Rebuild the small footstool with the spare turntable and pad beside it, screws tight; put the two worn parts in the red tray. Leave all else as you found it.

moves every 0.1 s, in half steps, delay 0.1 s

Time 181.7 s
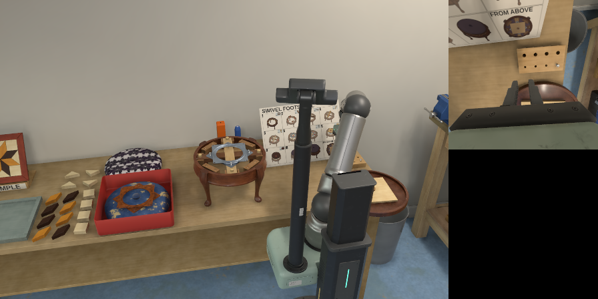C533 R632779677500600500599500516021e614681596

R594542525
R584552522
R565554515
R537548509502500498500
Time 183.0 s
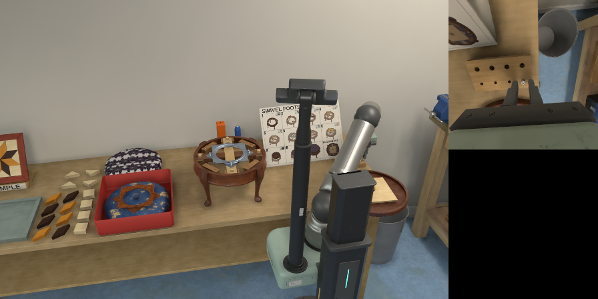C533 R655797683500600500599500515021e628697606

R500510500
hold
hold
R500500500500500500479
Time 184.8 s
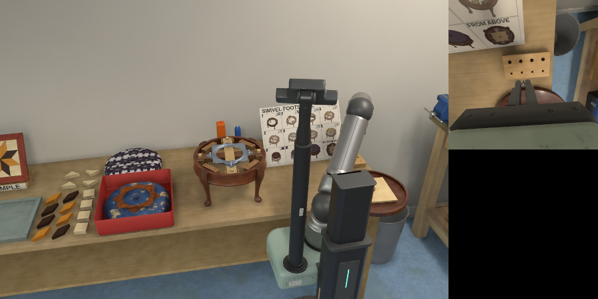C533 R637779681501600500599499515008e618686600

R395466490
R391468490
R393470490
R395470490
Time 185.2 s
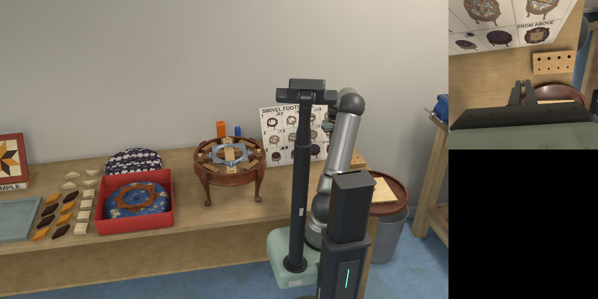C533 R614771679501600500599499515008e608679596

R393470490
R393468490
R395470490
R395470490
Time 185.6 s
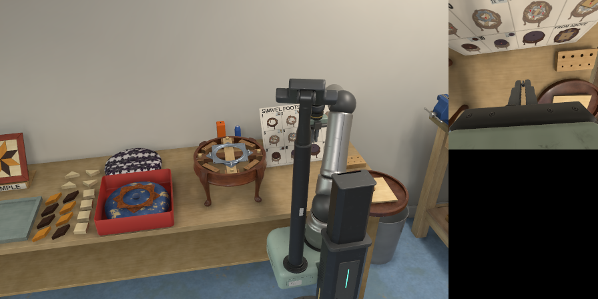C533 R590765676501600500599499515008e598675592

R393470490
R393468490500498500500
R393470492
R393472490e474502506
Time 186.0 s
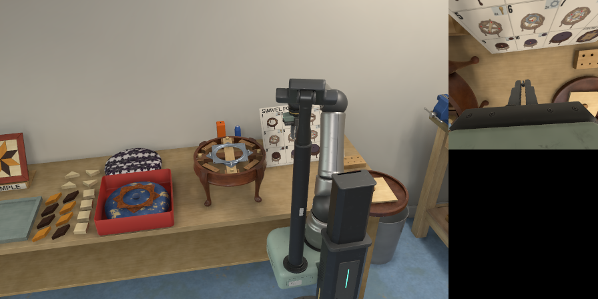C533 R567758674501600500599499515008e590673591

R393472490
R395470490
R393470490
R393472490
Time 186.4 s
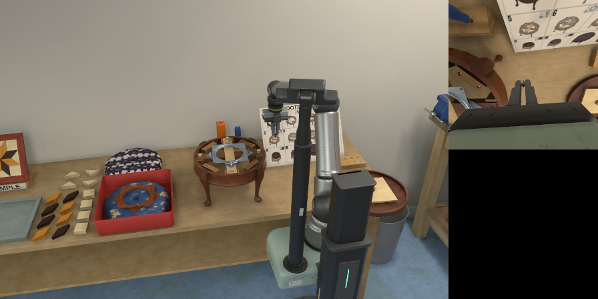C533 R543751672501600500599499515008e583673593

R393476490
R391480488
R391484488
R391490488
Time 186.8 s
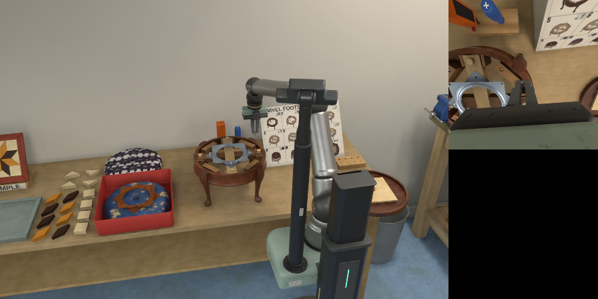C533 R519746670501600500599499515008e574676597

R391500488500498502500
R395514488
R407530489
R439538493500500500500
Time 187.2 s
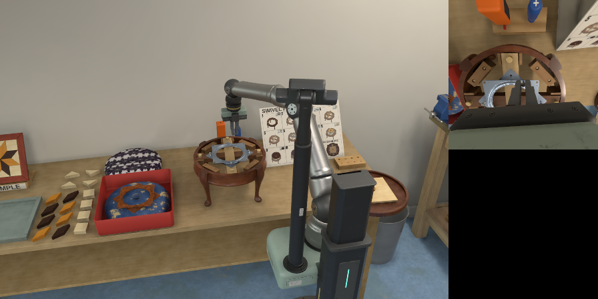C533 R496747667500600500599500516008e562683603

R474538496e489516515
R494524498
hold
hold
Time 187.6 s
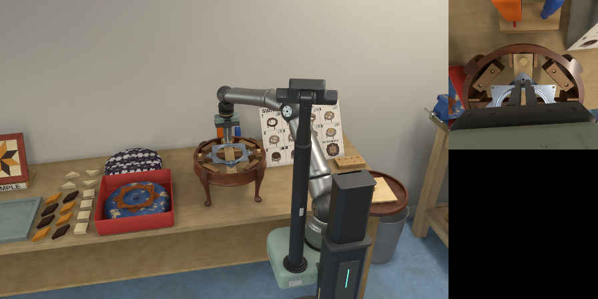C533 R490754666500600500599500516008e557687606

hold
R502506502
R502512500
R502514500
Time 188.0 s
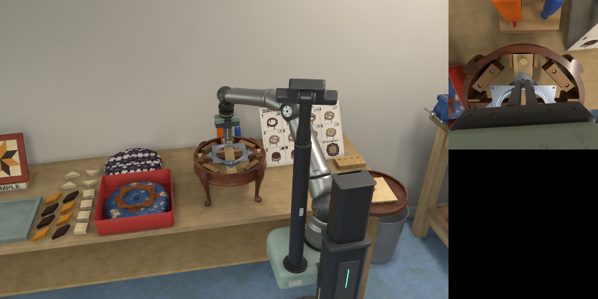C533 R490755666500600500599500516008e557687606

R500512500
hold
hold
hold
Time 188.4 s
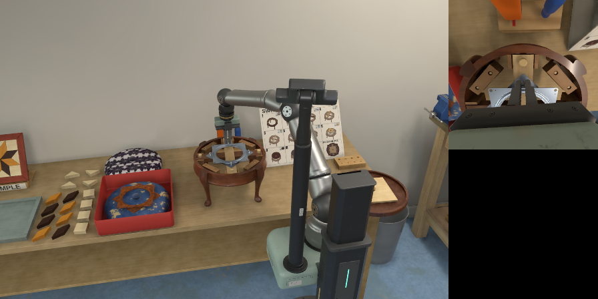C533 R490757666500600500599500516008e557687607

R500498500500500500513
hold
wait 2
R500498500
R500482502502500500500
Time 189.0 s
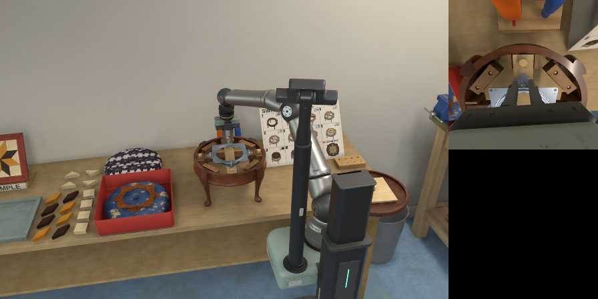C533 R490757666500600500599500516021e557687607

R497464508504500502500
R491456533516502503500
R483458562526504502540
R476464582532506504540
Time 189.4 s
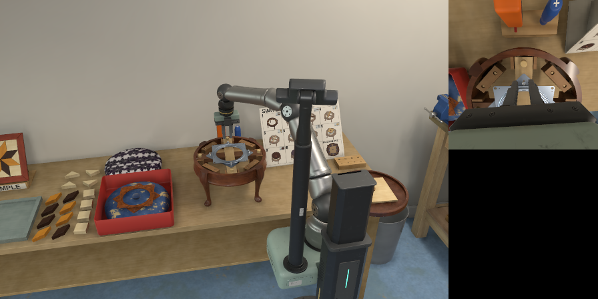C533 R489750670499600506599500516021e556687606

R475474594535506505535
R475484594537504505500
R477494588534504503500
R483510566526504502500
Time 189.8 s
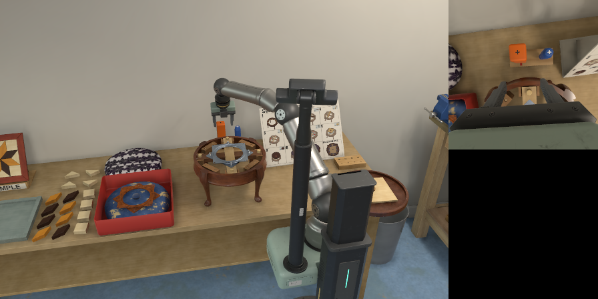C533 R484744689497595530599500512070e550691608

R491520541514502503500
R497516518506500502500
hold
hold
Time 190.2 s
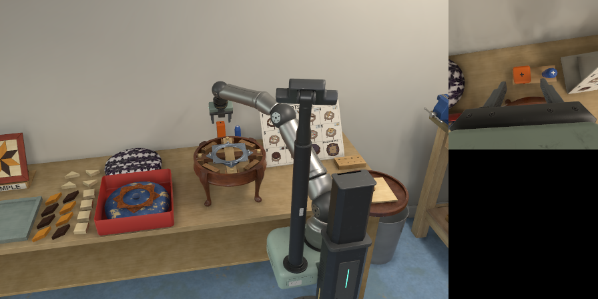C533 R482746699496591541600500510070e547695610

hold
R499522510
R498544520
R496566530
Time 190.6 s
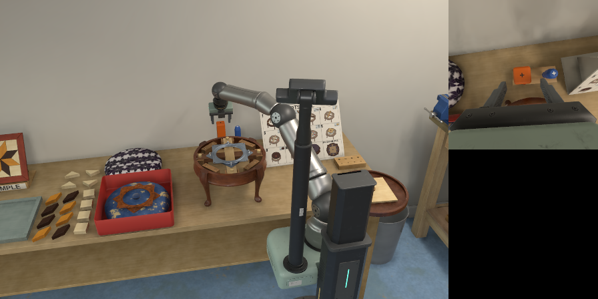C533 R482748700496591542600500510070e547695610

R497572534
R496566530
R498548522
R499524510
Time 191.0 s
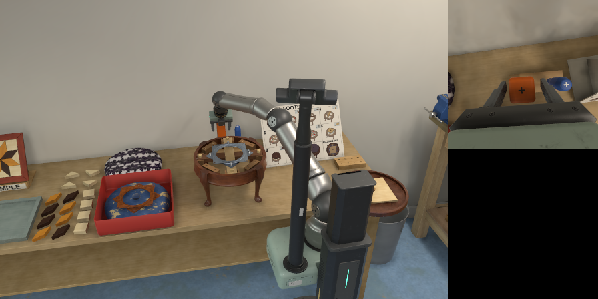C533 R481763706496591542600500510070e544703616

hold
hold
R500500500500500500460
R500502500500500500460
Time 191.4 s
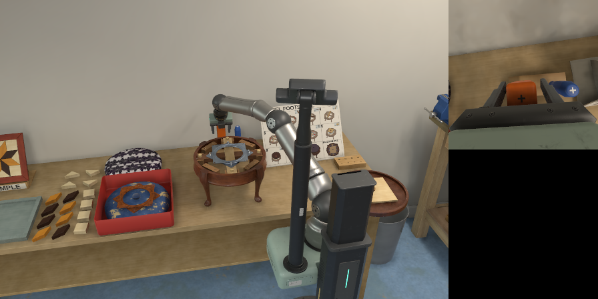C533 R481766708496591542600500510070e544705617

R500500500500500500460
R500500500500500500490
R500500500500500500490
R500500500500500500490
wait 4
R500478500
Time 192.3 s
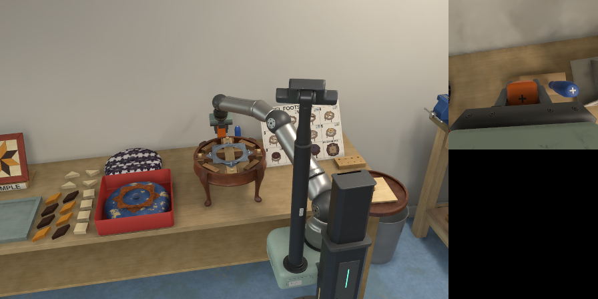C533 R481766708496591542600500510042e544705617

R500452500
R500422498e502494498
R500410498
R500422500
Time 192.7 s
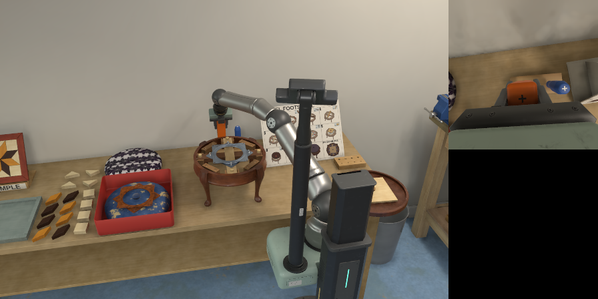C533 R481757708496591542599500510042e544704616

R498444500
R500472500
hold
hold
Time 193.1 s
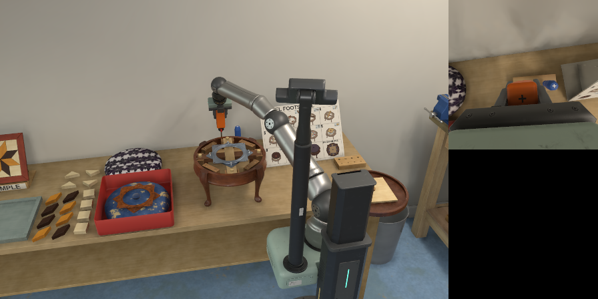C533 R481744708496591542600500510042e542705616

R500498500
R500494498
R501482492500504500500
R505464484500506500500
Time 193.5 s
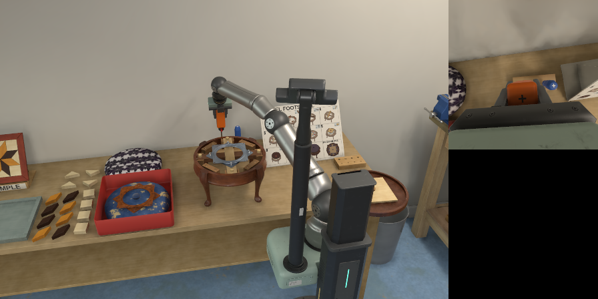C533 R481744707496591542600500509042e542705616

R510442473500508500500
R513426463500512500500
R515416455500514500500
R514416453500514500500
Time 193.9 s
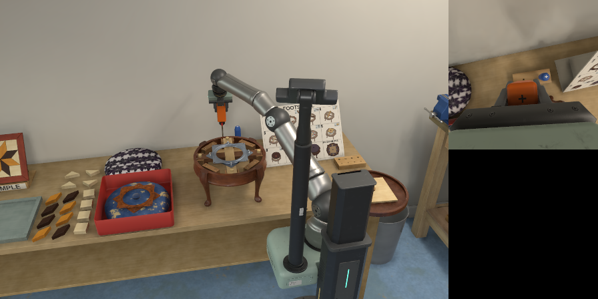C533 R483730701499591542600500502042e542700612

R516420447500516500500
R515426439500516500500
R518440426500516500500
R520456420498518500500
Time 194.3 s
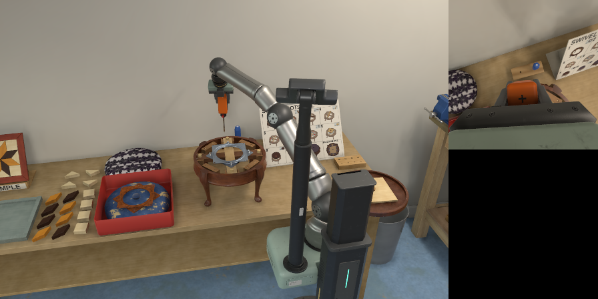C533 R486714688504591542600500490042e543692604

R520476418498518500500
R516498425500516500500
R512512447500512500500
R506516469498508500500
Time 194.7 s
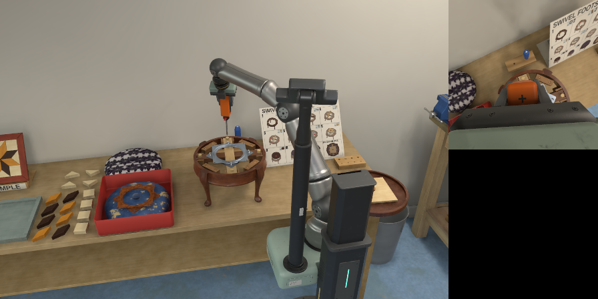C533 R490711672509591541598500478042e551679591

R501512490
hold
hold
R500500500
hold
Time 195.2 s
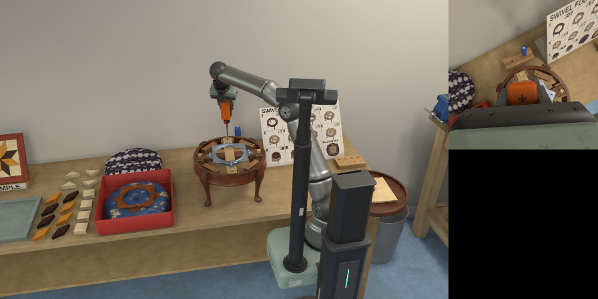C533 R491713669510591540597500475042e552677588

R500506500
R500514500
R500518500
R500516500e506500506
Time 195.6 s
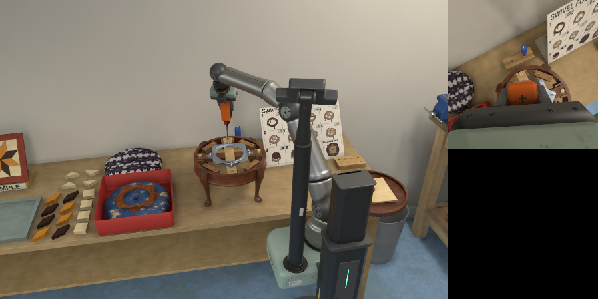C533 R491715669510591540597500475042e553677588

R502514500
R500516500500500500500
R498518500
R498520502
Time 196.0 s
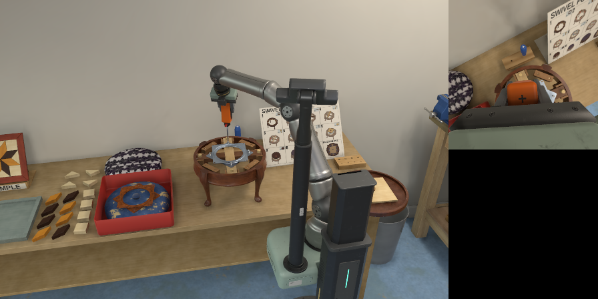C533 R491716669510591541597501475042e554676588

hold
R498520502
R498522502
hold
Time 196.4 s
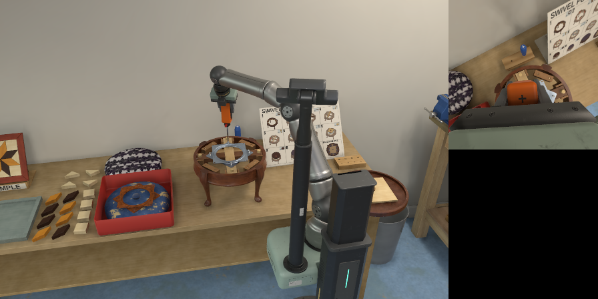C533 R491717669510591541597501475042e554676588

R498522504
R498522504
R498522504
R498522502
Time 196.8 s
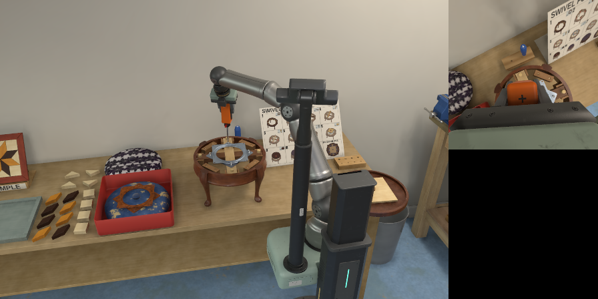C533 R491717669510591541597501475042e554676588

hold
R498522502
R498524502
hold
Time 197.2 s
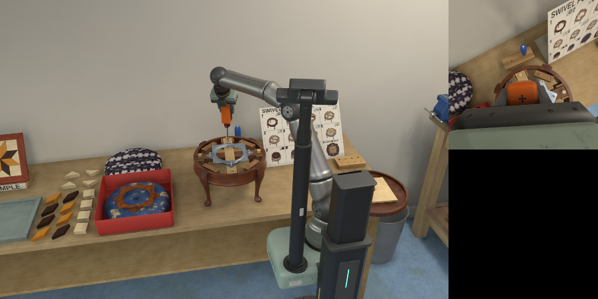C533 R491718669510590541597501475042e554676588

R498524504
R498526504
hold
R498526502
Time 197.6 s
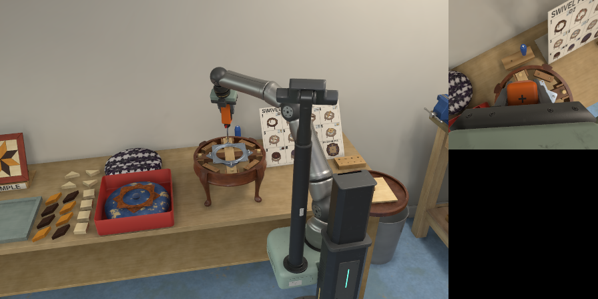C533 R491718669510591541597501475042e554676588

hold
hold
hold
hold
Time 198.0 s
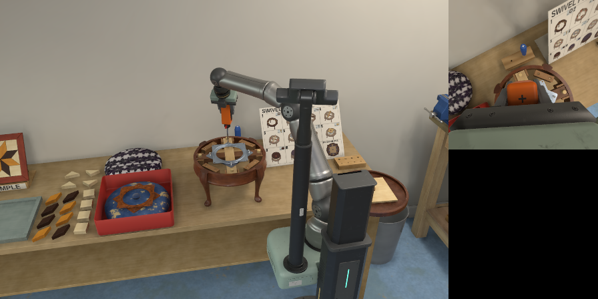C533 R491719669510590541597501475042e554676588

hold
hold
hold
hold
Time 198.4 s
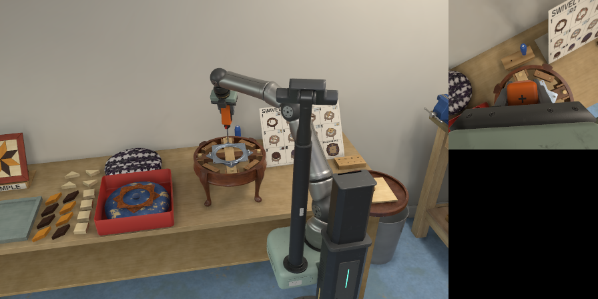C533 R491719669510591541597500475042e554676588

hold
hold
R500514502
hold
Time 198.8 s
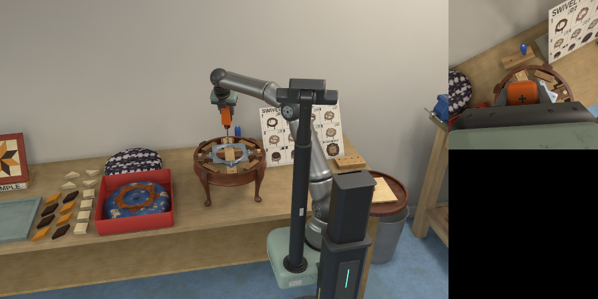C533 R491720669510591541597500476042e554676588

hold
hold
R500508502498504500500
R500502502498502500500
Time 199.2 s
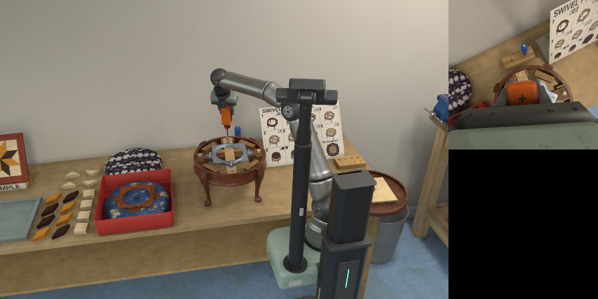C533 R491720669509591541598500478042e555676588

R500500502498498500500
R500500502500492500500
R500498500500490500500
R500494500500490500500
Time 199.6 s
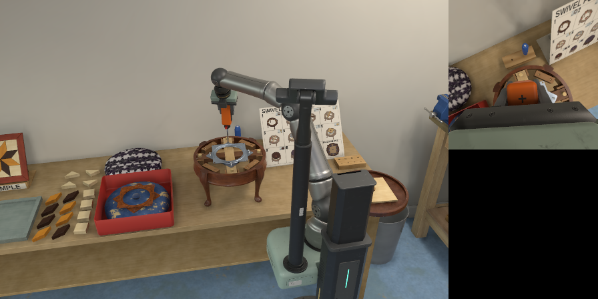C533 R491720670508591541598500481042e555676588

R500486500
R500482500
R498488498
hold
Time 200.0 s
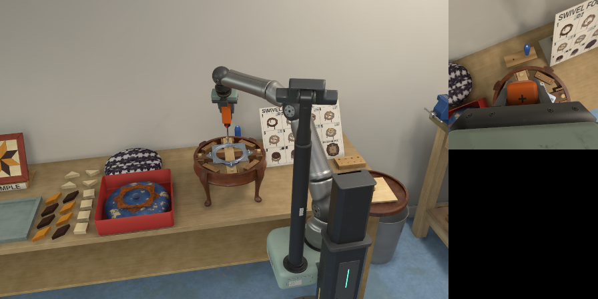C533 R491717670506591541599500486042e556675588

hold
hold
hold
R508482495500504500500
R517468487500510500500
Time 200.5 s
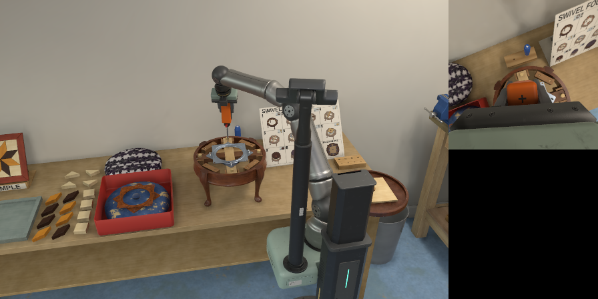C533 R491717670506591541599500485042e556675588

R534466469500520500500
R553472456500528500500
R566480445500532500500
R572488440500534500500
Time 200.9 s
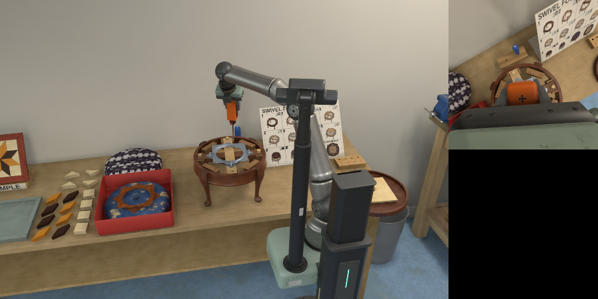C533 R500710662513591540595500469042e559672582

R568498443500534498500
R560504447500530498500
R541514463498522500500
R523518480498514500500
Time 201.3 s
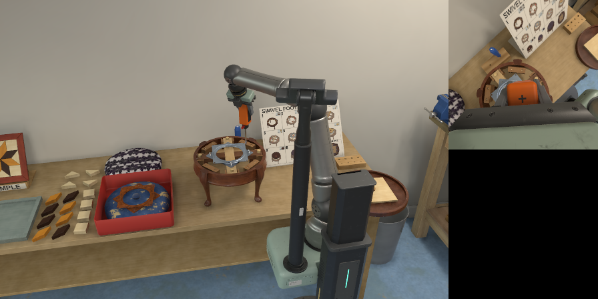C533 R514711650522591536585500448042e567666570

R510512493
R502502496500502500500
hold
hold
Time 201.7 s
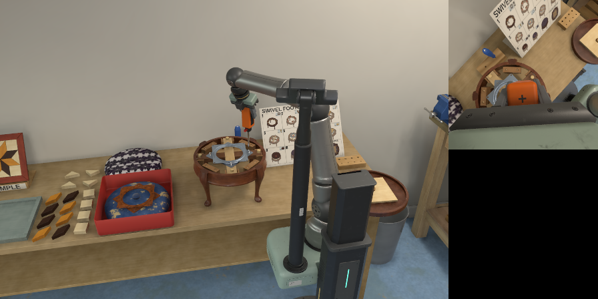C533 R516713649523591535583500444042e568665568

hold
hold
R500508500
R500516500
R500516500
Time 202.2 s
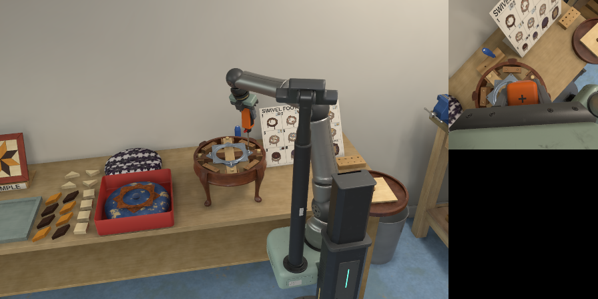C533 R515714649523591535583500444042e568665568

R498514500
R500514500
R498516498
R498516500
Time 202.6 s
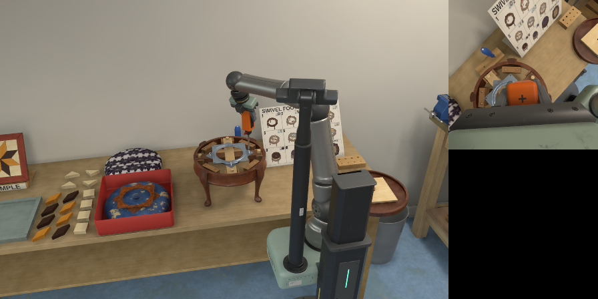C533 R516717649524591535583500444042e568665568

R498518502
hold
R498520500
R498520500
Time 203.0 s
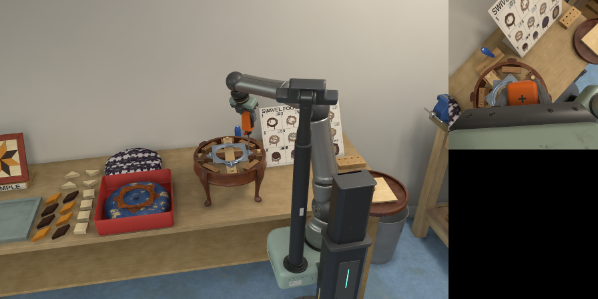C533 R515717649524590535583500444042e568665567

R498520502
R498522502
hold
R498522502
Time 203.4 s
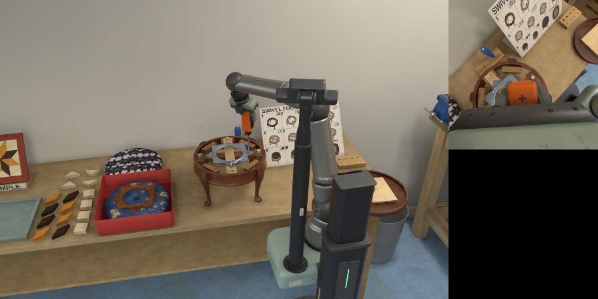C533 R515717648524590536583500444042e568665567

R498522502
hold
R500520502
R498522502
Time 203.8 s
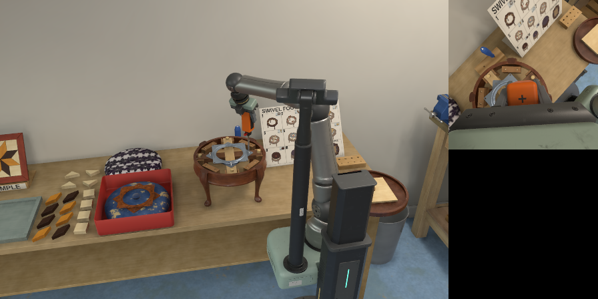C533 R515718648524590536583500444042e568665567

hold
R498522502
R498524502
hold
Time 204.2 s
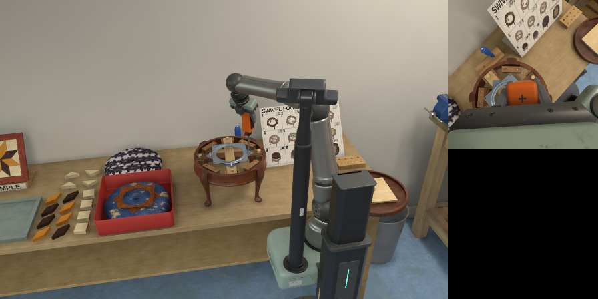C533 R515718648524590536583500444042e568665567

R498524502
hold
hold
hold
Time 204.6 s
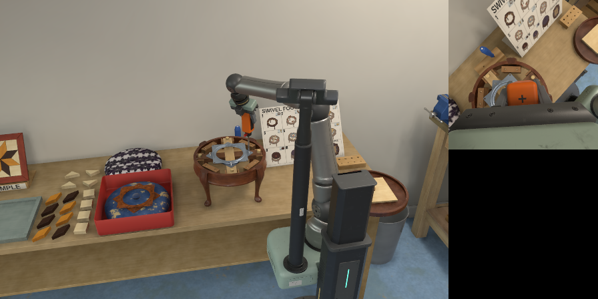C533 R515719648524590536583500444042e568665567

hold
hold
hold
hold
